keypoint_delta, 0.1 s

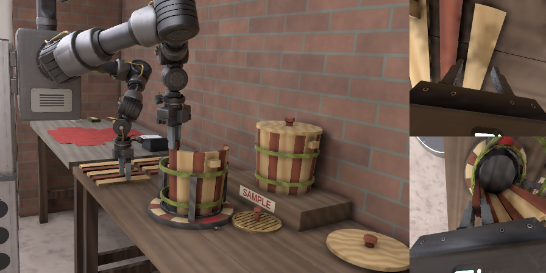R -80 275 1220, 4 100 6, 59 -7 81, 14. L -303 497 1585, 6 100 4, 52 0 -85, 62. Base. Camera 1311, 1 20 98, 100 -6 0

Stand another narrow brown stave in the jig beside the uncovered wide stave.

R501516499508499511491501489 L495515498501500501501500501 B500500500
